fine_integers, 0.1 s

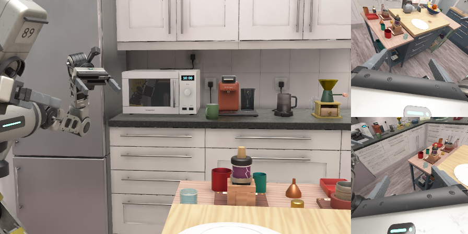R 344 -185 293, 42 84 -34, 90 -42 8, 110. L 251 282 281, 73 -52 -44, -57 -82 5, 110. Base. Camera 907 -967 397, -30 94 -15, 95 30 -1
34377,-18505,29261,-18118,-12361,-13468,11000,25117,28172,28086,23085,-6806,14123,11000,0,0,0

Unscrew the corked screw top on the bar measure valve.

34377,-18505,29261,-18118,-12361,-13468,11000,25117,28172,28086,23085,-6806,14123,11000,0,0,0
